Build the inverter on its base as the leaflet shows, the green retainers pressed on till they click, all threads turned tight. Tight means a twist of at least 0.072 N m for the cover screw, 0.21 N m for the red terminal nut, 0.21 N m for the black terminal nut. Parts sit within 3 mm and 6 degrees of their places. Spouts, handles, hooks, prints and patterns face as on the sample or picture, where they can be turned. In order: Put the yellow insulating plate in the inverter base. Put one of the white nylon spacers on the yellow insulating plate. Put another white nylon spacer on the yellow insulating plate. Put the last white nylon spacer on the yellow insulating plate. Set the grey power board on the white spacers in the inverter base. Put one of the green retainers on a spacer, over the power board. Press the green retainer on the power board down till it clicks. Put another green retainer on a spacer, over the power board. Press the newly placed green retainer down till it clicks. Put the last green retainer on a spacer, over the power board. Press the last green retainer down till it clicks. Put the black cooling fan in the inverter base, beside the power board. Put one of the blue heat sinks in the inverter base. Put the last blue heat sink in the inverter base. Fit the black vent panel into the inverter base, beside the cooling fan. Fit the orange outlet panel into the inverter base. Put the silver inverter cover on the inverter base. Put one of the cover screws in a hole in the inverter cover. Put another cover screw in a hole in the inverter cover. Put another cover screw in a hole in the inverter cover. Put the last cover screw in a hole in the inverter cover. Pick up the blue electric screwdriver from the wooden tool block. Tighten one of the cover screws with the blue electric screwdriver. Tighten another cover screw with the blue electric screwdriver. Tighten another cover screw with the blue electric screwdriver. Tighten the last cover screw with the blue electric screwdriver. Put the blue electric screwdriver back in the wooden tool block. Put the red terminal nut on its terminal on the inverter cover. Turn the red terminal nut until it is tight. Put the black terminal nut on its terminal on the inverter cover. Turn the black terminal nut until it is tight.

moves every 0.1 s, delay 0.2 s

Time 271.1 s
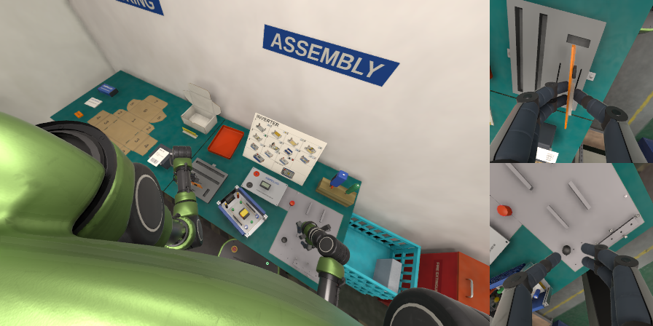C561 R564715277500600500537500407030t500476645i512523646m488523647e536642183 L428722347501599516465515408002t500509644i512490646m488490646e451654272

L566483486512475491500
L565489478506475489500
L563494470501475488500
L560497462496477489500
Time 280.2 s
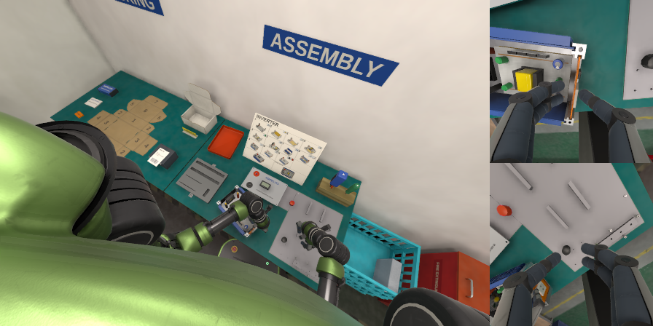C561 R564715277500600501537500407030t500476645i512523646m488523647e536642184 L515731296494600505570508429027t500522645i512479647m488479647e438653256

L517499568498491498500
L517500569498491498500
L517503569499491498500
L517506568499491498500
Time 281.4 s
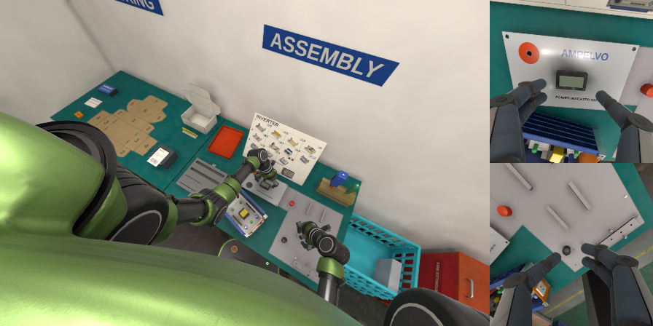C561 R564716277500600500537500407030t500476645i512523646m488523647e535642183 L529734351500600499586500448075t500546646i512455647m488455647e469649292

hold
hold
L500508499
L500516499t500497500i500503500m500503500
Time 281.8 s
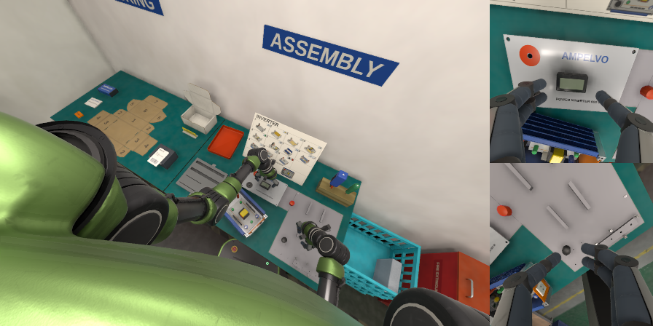C561 R564715277500600501537500407030t500476645i512523646m488523647e535642183 L530734352500600500586500448075t500546646i512455647m488455647e470649293

L500521499t500494500i500504500m500504500
L500522499t500497500i500503500m500502500
L500518499t500493499i500505499m500505499
L499515498t500501500i500501500m500500499
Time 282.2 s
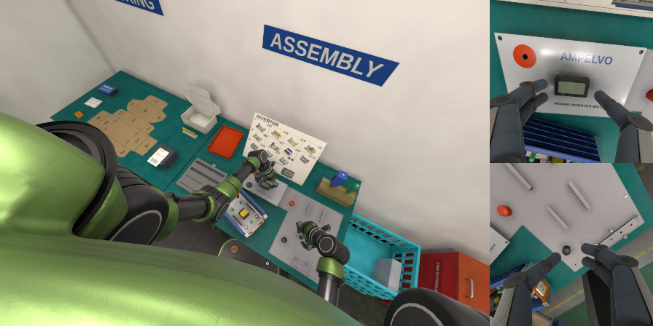C561 R564716277500600500537500407030t500476645i512523646m488523647e536642183 L530739352500600500586500448068t500543646i512457647m488458647e471648295

Lm500499500
hold
Li500499500
L500500499t500496500i500504500m500505500
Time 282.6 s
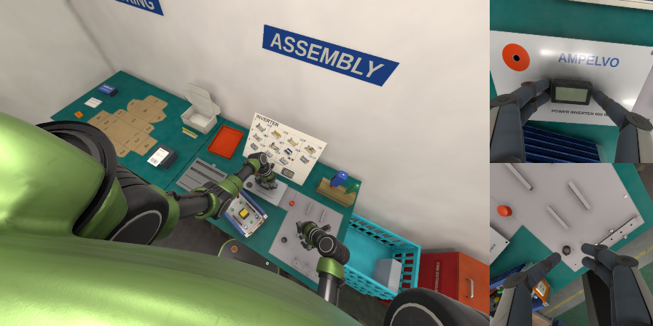C561 R564715277500600500537500407030t500476645i512523646m488523647e535642183 L530744352500600500586500448067t500542645i512459647m488458646e473647298

Lt500488500i500512500m500512500
Lt500488500m500512500
Lt500488500i500512500m500507500
Lt500490498i500508499m500507499
Lt500478494i500516496m500516496
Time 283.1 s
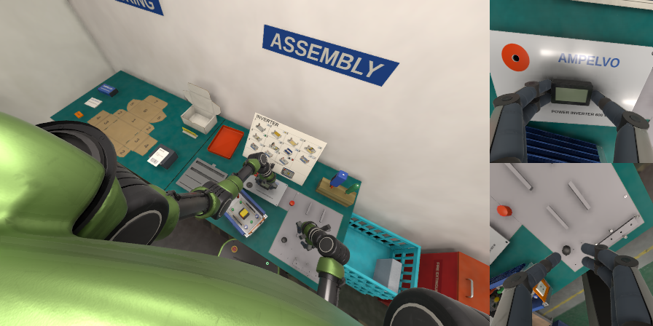C561 R564715277500600500537500407030t500476645i512523646m488523647e535642183 L530744352500600500586500448056t500537646i512464647m488464647e473646298

Lt500469489i500524493m500524494
hold
L499499500t500469489i500526493m500526493
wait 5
L500498499
hold
hold
hold
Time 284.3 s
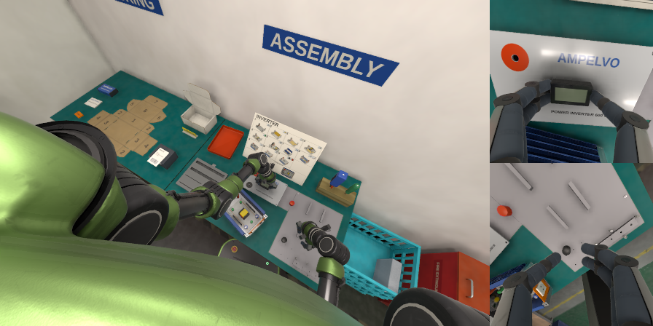C561 R564715277500600500537500407030t500476645i512523646m488523647e535642183 L530744352499600500586501448054t500535645i512464647m488464647e473646298

L499492499
L499485499
L499476499
L499469499
L496459494
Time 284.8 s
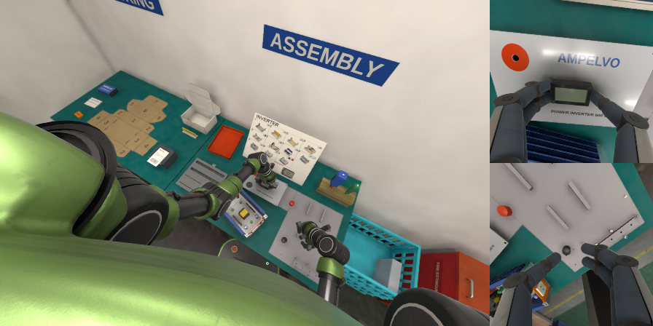C561 R564715277500600500537500407030t500476645i512523646m488523647e535642183 L530742351500600500586500448054t500535645i512464647m488464647e472647296

L490454488500502500500
L477463473500505500500
L465477459500508500500
L457490449500510500500
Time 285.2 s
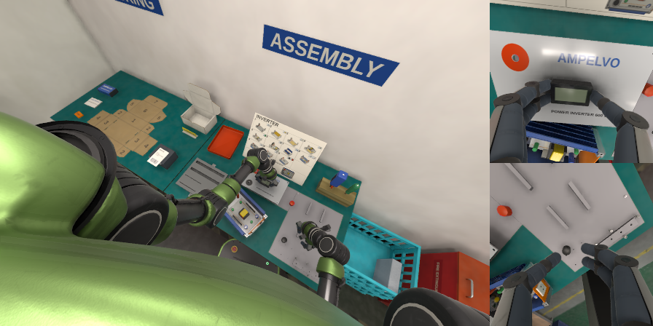C561 R564715277500600500537500407030t500476645i512523646m488523647e535642183 L529731350500600500585500448054t500535645i512464647m488464647e468650290

L454495446500511501500
L453497445500511501500
L454498445500511501500
L458499449500510500500
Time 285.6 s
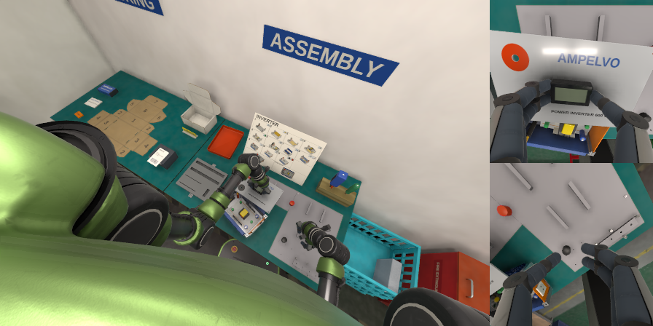C561 R564715277500600500537500407030t500476645i512523646m488523647e535642183 L516725336500600500580500440054t500535645i512464647m488464647e457654274

L463499455500509500500
L471499465499507501500
L479499475499505501500
L488499485
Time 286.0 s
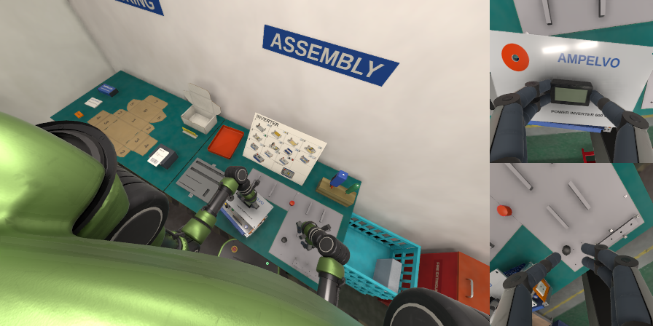C561 R564715277500600501537500407030t500476645i512523646m488523647e536642184 L502725319500600501572501430054t500535645i512464647m488464647e447654257

hold
hold
hold
hold
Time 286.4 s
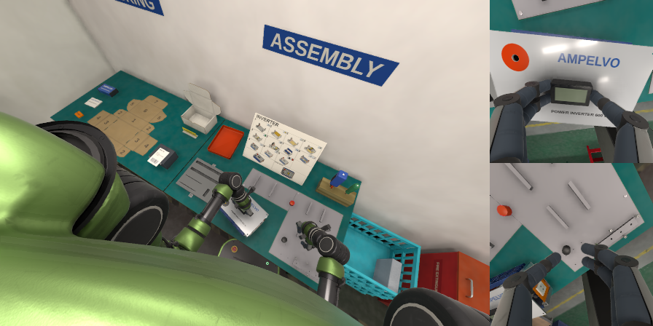C561 R564715277500600501537500407030t500476645i512523646m488523647e536642184 L496725313499600500569501427054t500535645i512464647m488464647e444653251

hold
hold
L500500500
hold
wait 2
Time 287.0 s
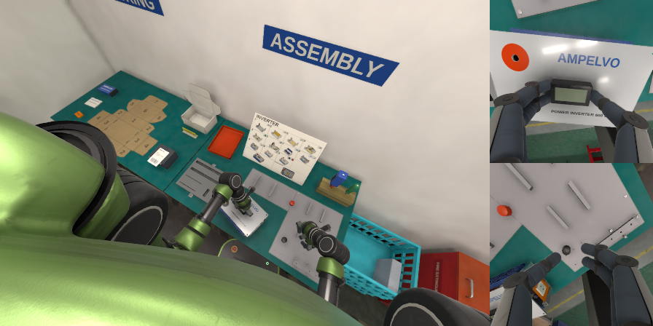C561 R564715277500600501537500407030t500476645i512523646m488523647e536642184 L496725312499600500569500427054t500535645i512464647m488464647e444653251

hold
L500501499501501500500
L500504499
L500506499
L500506500
L500506500
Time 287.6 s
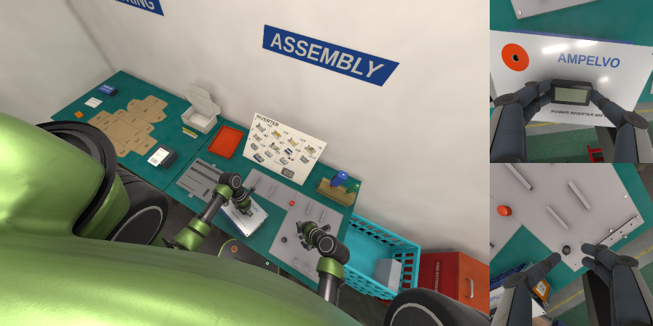C561 R564715277500600501537500407030t500476645i512523646m488523647e536642184 L496726312499600500568501427054t500535645i512464647m488464647e444653251

L499506500
L499506500
L500506500
L500506499
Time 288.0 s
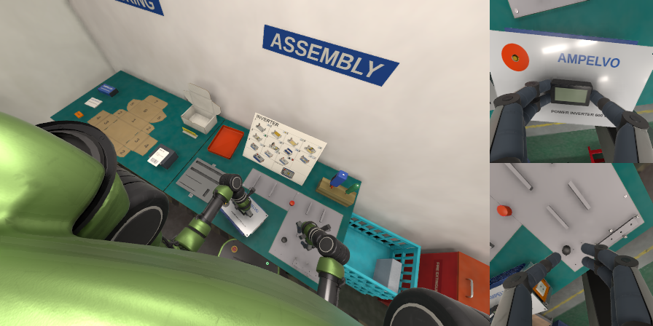C561 R564715277500600501537500407030t500476645i512523646m488523647e536642184 L496728312499600501568501427054t500535645i512464647m488464647e444653252

L500506499
hold
hold
hold
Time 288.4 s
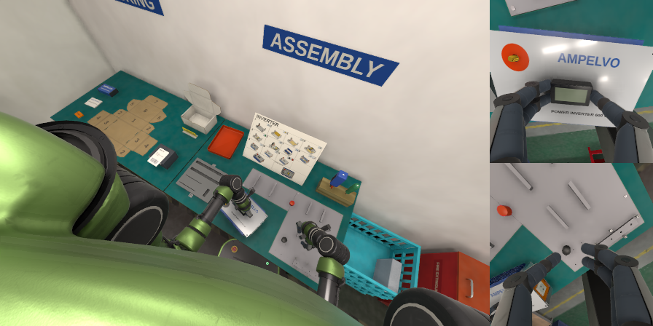C561 R564715277500600501537500407030t500476645i512523646m488523647e536642184 L496731312499600501568501427054t500535645i512464647m488464647e444653252

Lt500470491
L500499500
hold
hold
L500499500500501500500
L499499501
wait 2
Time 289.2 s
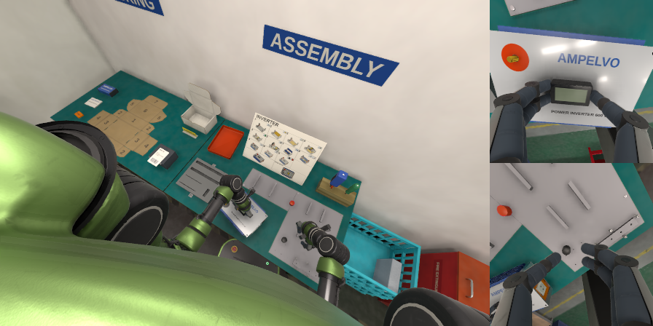C561 R564715277500600501537500407030t500476645i512523646m488523647e536642184 L496731313499600501568501427054t500535645i512464647m488464647e444653252

L500499500
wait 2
Rt500505500i500495500m500495500 L500500500t500484497i500514498m500514498
Lt500501500i500501500m500501500
Rm500495500 Lt500501500i500499500m500499500
Rt500505500i500495500m500495500 Lt500502500i500497500m500497500
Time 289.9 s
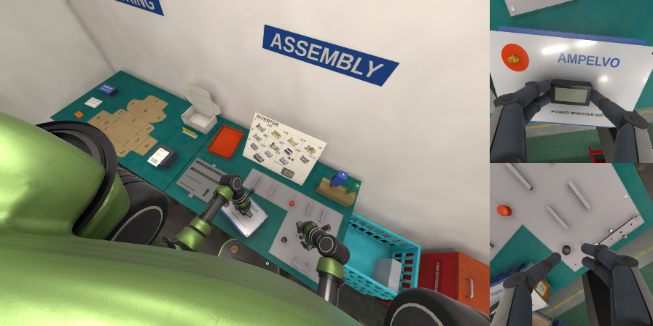C561 R564715277500600501537500407029t500477645i512522646m488522647e536642184 L496731313499600501568501426054t500535645i512464647m488464647e445653253

Ri500495500m500495500 Lt500503500i500496500m500496500
Rt500501500i500499500m500499500 Lt500507500i500494500m500493500
Rt500503499i500498499m500497499 Lm500495500
Rt500502500i500498500m500499500 Li500497500m500497500
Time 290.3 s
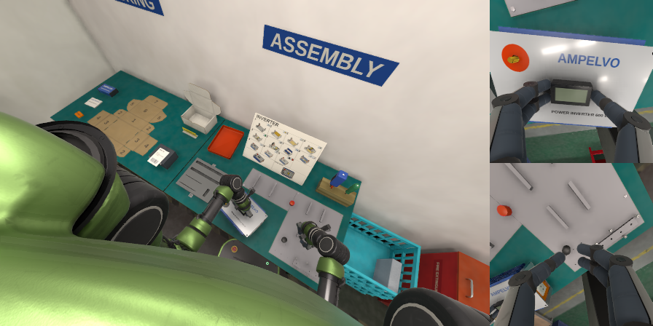C561 R564715277500600501537500407016t500483645i512516647m488516647e536642184 L496731313499600501568501426060t500538645i512461647m488461647e445653253

Rt500503499i500498499m500497499
Ri500498500
Rt500499500i500501500m500501500
Rt500501500i500499500m500499500
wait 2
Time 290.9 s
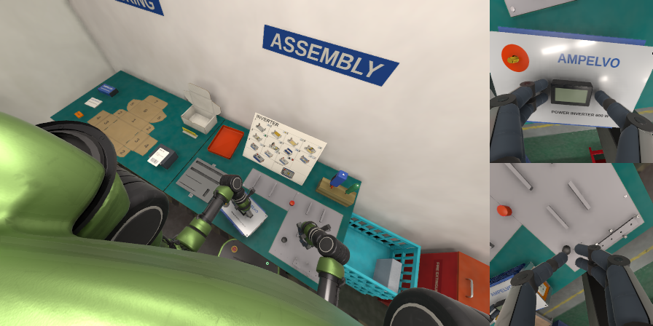C561 R564715277500600501537500407009t500487644i512513646m488512646e536642184 L496731313499600501567501426071t500544645i512457647m488457647e445653253

Rt500501500
Rt500499501i500501501m500501501
L500496500
L500488500
L498482504500499500500t500491501i500508500m500508500
L495480512500497500500t500488501i500512500m500512500
L490483523500494500500t500488500i500512499m500512499
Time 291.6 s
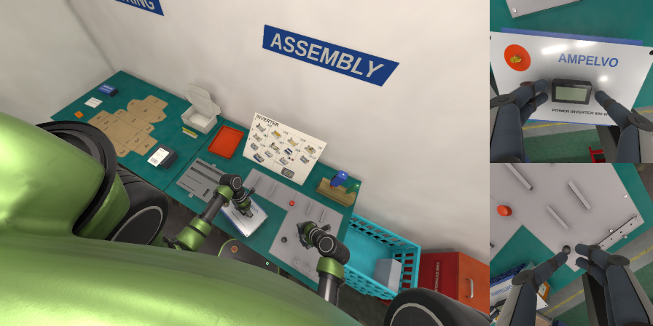C561 R564715277500600501537500407011t500485645i512514647m488514647e536642184 L496729313499600501568501426070t500544645i512457647m488457647e444653252

L486486536500491500500t500488500i500512500m500512500
L482488547500489500500t500497499i500502499m500502499
L479490555500487500500t500487497i500509498m500509498
L477490559500486500500t500495500i500505500m500505500
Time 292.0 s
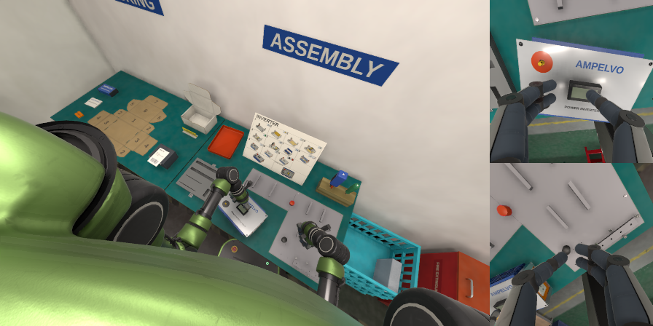C561 R564715277500600501537500407011t500485645i512514647m488514647e536642184 L493724322499600501573501431042t500529646i512471647m488471647e447653254

L476491560500486500500m500503501
L476490560500486500500t500501501i500500501m500499501
L476491560500486500500t500489497i500508498m500508498
L476490559500486500500t500501500i500501500m500502500
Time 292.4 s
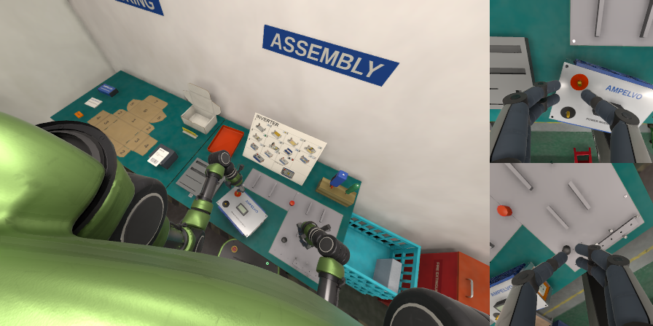C561 R564715277500600501537500407011t500485645i512514647m488514647e536642183 L486721341500600500583500444031t500524645i512476646m488475646e452654265

L476491559500486500500
L478491555501487500500t500506502
L481492549501488500500
L484493539501490500500
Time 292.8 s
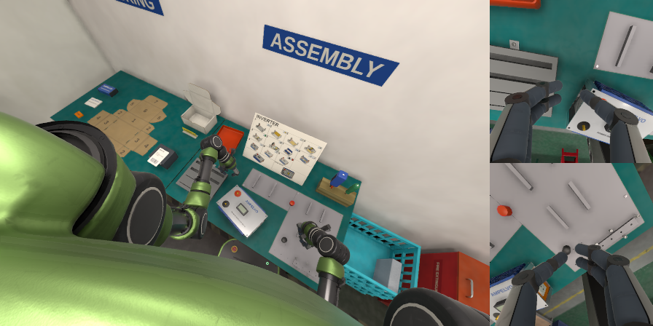C561 R564715277500600501537500407011t500485645i512514647m488514647e536642183 L478718361500600499591499458028t500523645i512478646m488478646e454653281

L488494529500493500500
L492496519500496500500
hold
hold
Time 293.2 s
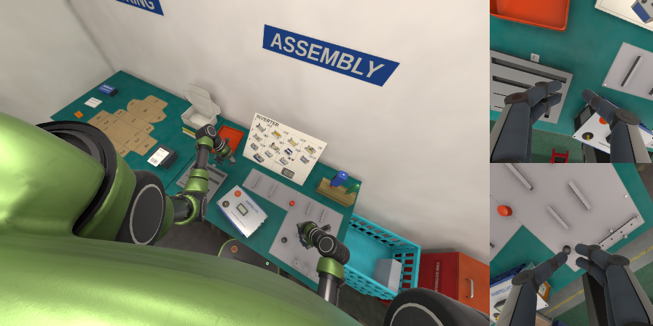C561 R564715277500600500537500407011t500485645i512514647m488514647e536642183 L473716374501600499595499468030t500524646i512477646m488477646e453650293

hold
L500499499
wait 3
B497502505
B488508519
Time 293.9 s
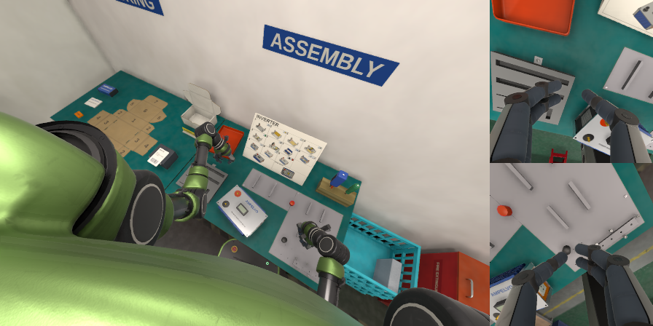C561 R564715277500600500537500407011t500485645i512514647m488514647e536642183 L472715376501600500595499469030t500524646i512477646m488477646e453650296

B476515537
B468520549
B467521551
B472518543
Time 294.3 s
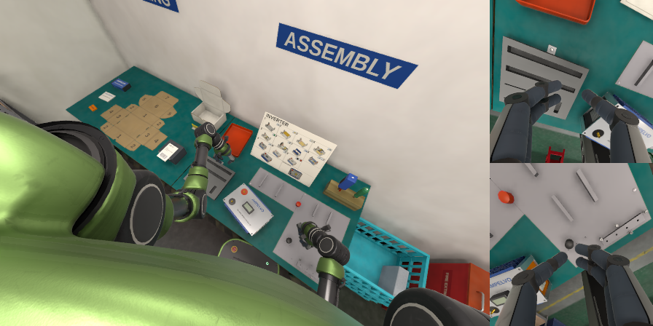C561 R562716276499600500537500407011t500485645i512514647m488514647e533642181 L470715374500600499595500469030t500524646i512477646m488477646e453650295

B483511526
hold
hold
hold
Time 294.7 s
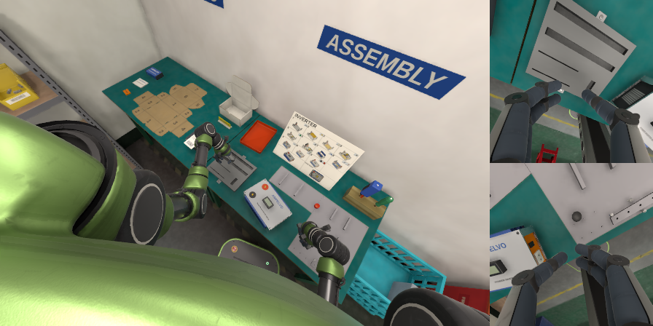C560 R567715278501600501537500407011t500485645i512514647m488514647e541642185 L475715377502600500595498469030t500524646i512477646m488477646e458650298

hold
hold
hold
hold
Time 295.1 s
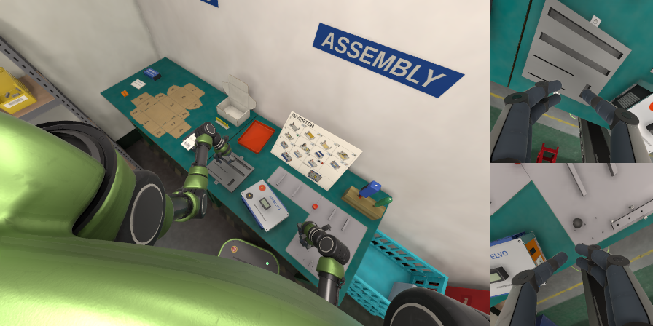C561 R563716276500600500537500407011t500485645i512514647m488514647e533642182 L471716375500600499595500469030t500524646i512477646m488477646e451650294

hold
hold
hold
hold
